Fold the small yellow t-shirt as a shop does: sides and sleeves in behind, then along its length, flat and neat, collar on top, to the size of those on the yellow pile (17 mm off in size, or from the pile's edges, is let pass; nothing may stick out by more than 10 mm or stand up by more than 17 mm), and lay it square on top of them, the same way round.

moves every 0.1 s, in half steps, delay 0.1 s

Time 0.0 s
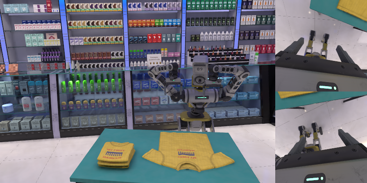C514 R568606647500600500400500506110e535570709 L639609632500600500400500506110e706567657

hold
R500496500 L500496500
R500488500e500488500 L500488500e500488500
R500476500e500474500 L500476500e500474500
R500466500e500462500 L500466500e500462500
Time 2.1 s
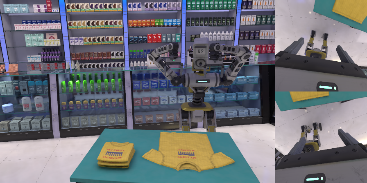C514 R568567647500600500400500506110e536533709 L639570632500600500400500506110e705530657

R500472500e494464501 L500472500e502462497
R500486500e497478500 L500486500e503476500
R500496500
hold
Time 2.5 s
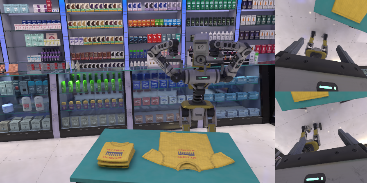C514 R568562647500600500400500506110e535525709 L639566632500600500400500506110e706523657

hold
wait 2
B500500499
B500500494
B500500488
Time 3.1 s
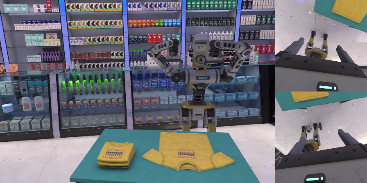C514 R568562647500600500400500506110e535526709 L639565632500600500400500506110e706523657

B500500481
B500500474
B500500468
R499500502 B500500462
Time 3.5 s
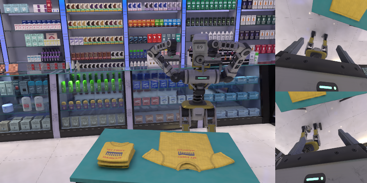C514 R563562652500600500401500512110e535526717 L634565632500600500401500513110e701523652

L497500500 B500500456
B500500450
B500500445
B500500440
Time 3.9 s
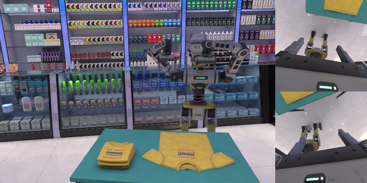C514 R555562663500600500403500526110e536526733 L622565634500600500403500526110e690523644

B500500436
B500500431
R499500502 B500500427
B500500424
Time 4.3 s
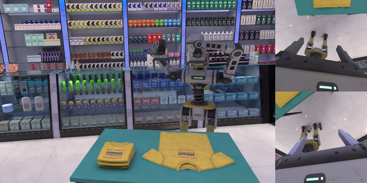C514 R546562681500600500410500544110e541526753 L606565639500600500410500544110e675523635

B500500421
B500500419
B500500417
B500500415
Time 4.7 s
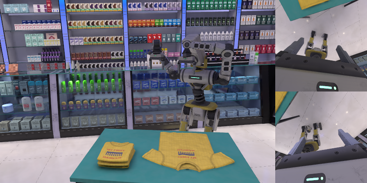C514 R540562701500600500421500562110e549526771 L591565648500600500421500562110e659523631

B500500414
B500500414
B500500414
B500500415
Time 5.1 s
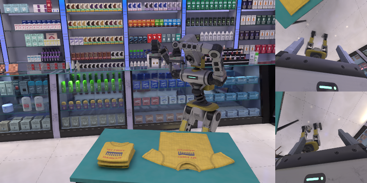C514 R540562730500600500442500582110e571526797 L573565665500600500442500582110e631523629

B500500416
B500500418
B500500419
B500500422
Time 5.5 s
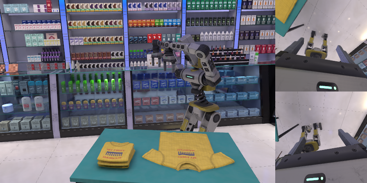C514 R547562755500600500464500593110e592526811 L562565683500600500464500593110e610523634

B500500425
B500500429
B500500433
B500500437
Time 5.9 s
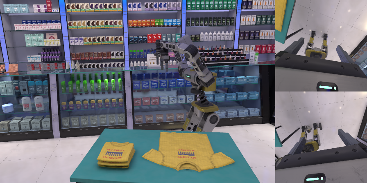C514 R556562772500600500483500599110e609526818 L557565699500600500483500599110e596523640

B500500442
B500500447
B500500453
R498500499 B500500458
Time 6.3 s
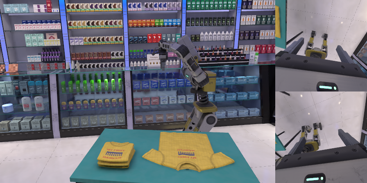C514 R568562788500600500503500600110e630526822 L555565716500600500503500600110e581523651

B500500464
B500500470
B500500477
L500500497 B500500484
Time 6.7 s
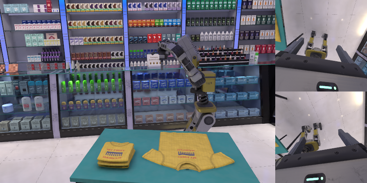C514 R575562794500600500512500599110e638526823 L555565724500600500512500599110e576523656

R498500499 B500500490
B501500496
B508500499
B520500501
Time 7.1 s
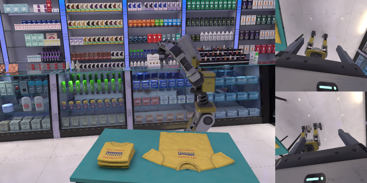C514 R577562796500600500516500599110e642526823 L555565726500600500516500599110e574523658

B534500500
B546500500
B555500500
B561500500
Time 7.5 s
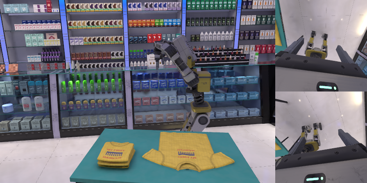C514 R565562798500600500515500599110e629526825 L543565728500600500516500599110e561523660

B563500499
B562500499
B558500500
B551500500
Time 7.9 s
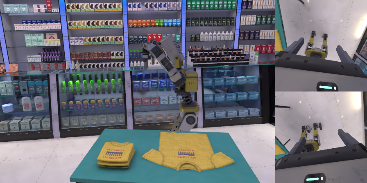C514 R538562802500600500516500599110e603526829 L516565732500600500516500599110e535523664

B541500500
B529500500
B515500500
B504500501
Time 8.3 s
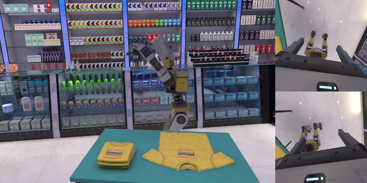C514 R519562805500600500516500599110e584526832 L497566735500600500516500599110e517523667

B500500504
B501500509
R498500499 B503500514
B505500519
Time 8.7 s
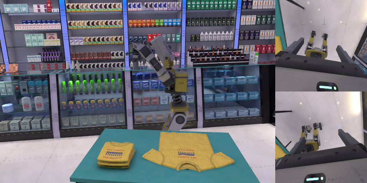C514 R517562804500600500514500599110e580526832 L497565734500600500514500599110e517523665

B507500524
B508500528
R497500500 L498500499 B509500532
B510500537
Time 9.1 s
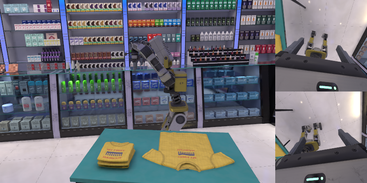C514 R510562800500600500508500600110e572526832 L494565729500600500508500600110e518523662

B510501542
R498500499 B511501546
B512501549
B514500553
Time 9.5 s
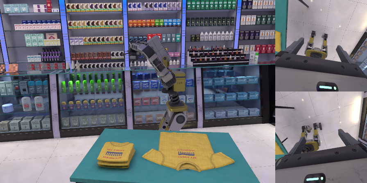C514 R495562790500600500494500600110e550525829 L489565717500600500494500600110e523523653

B515500557
B515501561
L500500497 B516501565
B517501568
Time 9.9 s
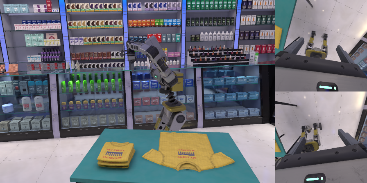C514 R479562774500600500476500597110e525525822 L486565702500600500476500597110e531523644

B518501570
B518502573
R501500498 B519502576
B520501578
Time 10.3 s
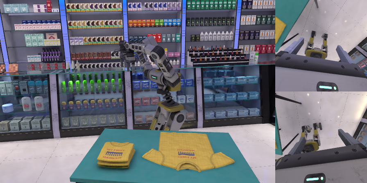C514 R465562755500600500459500591110e505525812 L485565684500600500459500591110e539523637

B520501580
B520502582
B521502584
B522502586
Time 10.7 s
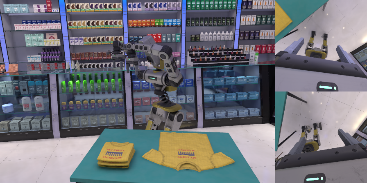C514 R452562723500600500436500577110e472525785 L491565660500600500436500577110e557523629

B522501587
B521501587
B522502588
B522502588
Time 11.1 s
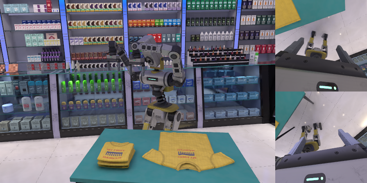C514 R448562690500600500418500558110e451525755 L501565639500600500418500558110e573523626

B522502588
B522502588
B522502588
R501500498 B522502587
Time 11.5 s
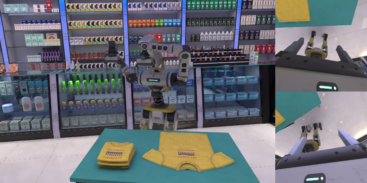C514 R453562656500600500406500534110e438525720 L518565621500600500406500534110e591523627

B521502586
B521501584
B521501583
B521501581
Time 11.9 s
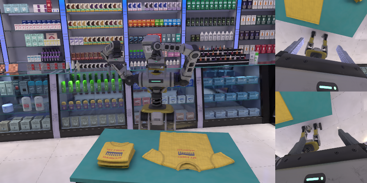C514 R466562626500600500400500509110e436525684 L537565609500600500400500509110e606523633

B520502580
B519502577
B518501575
B518501572
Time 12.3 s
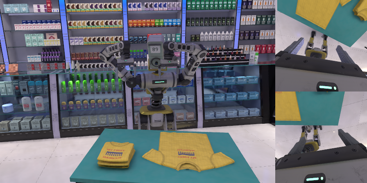C514 R484562602500600500401500485110e441525652 L558565602500600500401500486110e619523641

B517501569
B517501566
B516501563
R499500502 B515501559
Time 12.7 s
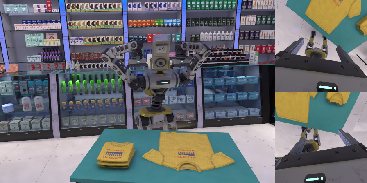C514 R502562587500600500405500468110e448525632 L574565600500600500405500468110e626523649

B514501555
B513500552
B512500548
B511501544
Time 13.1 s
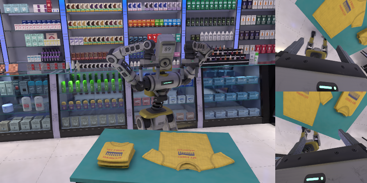C514 R520562576500600500412500452110e460525611 L589565601500600500412500452110e632523657

B510501539
L500500500 B508500535
B507500530
R497500500 B507500526
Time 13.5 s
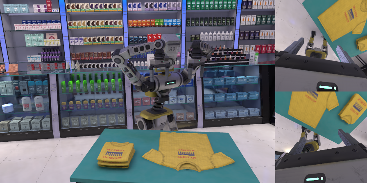C514 R536562569500600500419500441110e473525595 L601565603500600500419500441110e636523666

B506500521
L500500500 B504500516
R497500500 L497500500 B503500511
B502500507
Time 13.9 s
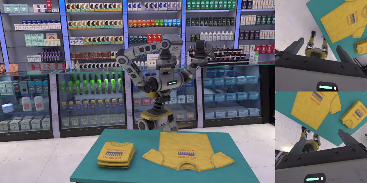C514 R543562567500600500422500437110e477526591 L606565605500600500422500437110e637523668

R498500499
hold
hold
hold
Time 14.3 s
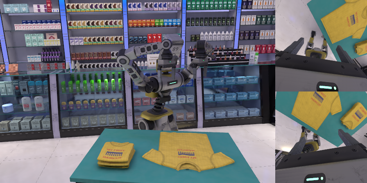C514 R544562567500600500423500436110e478526590 L606565605500600500423500436110e638523669

hold
hold
R498500496501502498500
R494500488501506496500
R487498478499512492500
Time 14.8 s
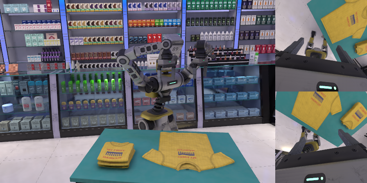C514 R544562566501600500423501437110e477526589 L606565605500600500423500436110e638523669

R481498468500516487500
R474500458502520484500e470524497
R468506446504526481500e464530498
R463510439504530478500e459540494
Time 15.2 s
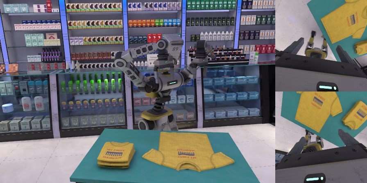C514 R539562559511599500415510448110e471532588 L606565605500600500423500436110e638523669

R458518433505534476500e456552489
R451528425508536476500e457558487
R449540421511538476500e456568485
R450554420514540475500e462574481
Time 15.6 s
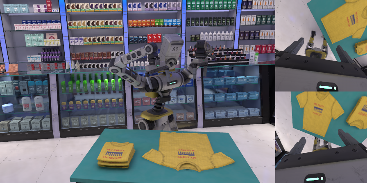C514 R531566546527596501409525468110e464540586 L606565605500600500423500436110e638523669

R455570421517540475500e467582477
R464588422520538477500e476588472
R478604426522534481500e487592468
R494616432522532484500e498594463
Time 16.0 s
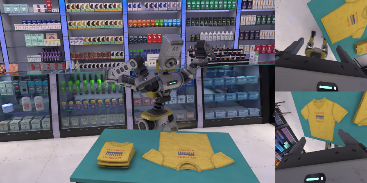C514 R521583527546589503411546503110e456563579 L606565605500600500423500436110e638523669

R513626440524528488500e510594460
R533634450526524492500e527592455
R549638459524518498500e539588452 Le502502501
R564632468522512504500e552580451
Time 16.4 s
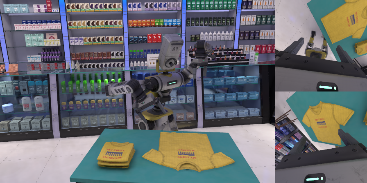C514 R523607516554584508418551526110e459578572 L606565605500600500423500436110e638523669

R581618479517506510500e567564448
R590610488512500517500e579556449
R596594490506496522500e586540452
R598576494499492524500e596528452
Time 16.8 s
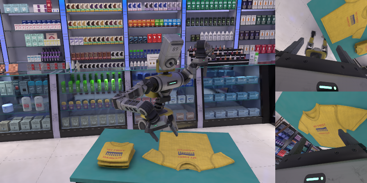C514 R542636510548586518416539537110e478595559 L606565605500600500423500436110e638523669

R598556494492490527500e596510460
R592542494488490529500e597498465
R586526490483490530500e596490472
R578512486478490529500e590482480
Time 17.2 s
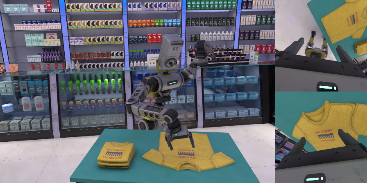C514 R563647509528595515407523529110e499596551 L606565605500600500423500436110e638523669

R569496485475490526500e581472486
R559486482473492522500e574468488
R551480479473494519500e564472495
R544476478475494516500e556472499
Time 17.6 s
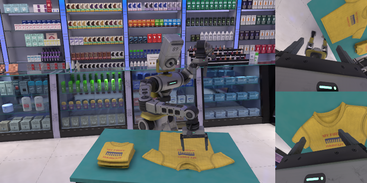C514 R577646505509600499402509520110e516590548 L607565605500600500423500436110e638523669

R536474482476494515500e544472501
R528476483480496513500e535474504
R521480486486498509500
R514484491489500504500
